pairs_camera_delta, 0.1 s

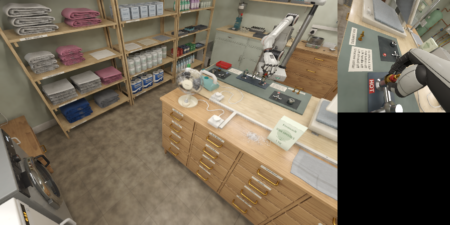R 921 -361 1458, -4 74 67, 19 66 -73, 24, tips 21 45 176, 34 90 178, 8 90 177, -15 61 80, -31 60 72. Base. Camera 1662, 2 -75 -66

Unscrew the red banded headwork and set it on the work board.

position x=+0 y=+1 z=-1 rotation rx=+0.8 ry=-14.7 rz=-14.2 grip=-15 thumb thumb_x=+1 thumb_y=+21 thumb_z=-7 index index_x=-1 index_y=-10 index_z=-3 middle middle_x=+0 middle_y=-10 middle_z=-4 ring ring_x=+0 ring_y=+0 ring_z=+0 little little_x=+1 little_y=-1 little_z=+1 | base forward=+0 left=+0 turn_left=+0.0
